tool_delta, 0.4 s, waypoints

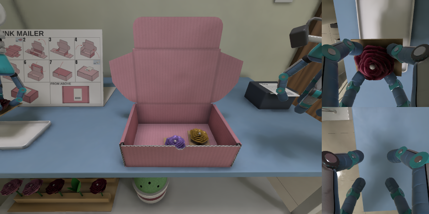R 280 134 231, -12 99 4, 72 6 69, 45, tips 0 -29 123, 29 0 123, 0 29 123, -29 0 123. L -426 179 307, -13 95 -27, -69 11 72, 44, tips 0 28 123, 30 0 123, 0 -29 122, -24 0 122. Base. Head 0 32. Camera 287, 0 53 85, 100 0 0

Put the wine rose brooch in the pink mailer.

R500500500500500500501t500500500i500500501m500500500r501500500 L411382463489492498485t500489496i482500493m501516494r513500496 B500500500
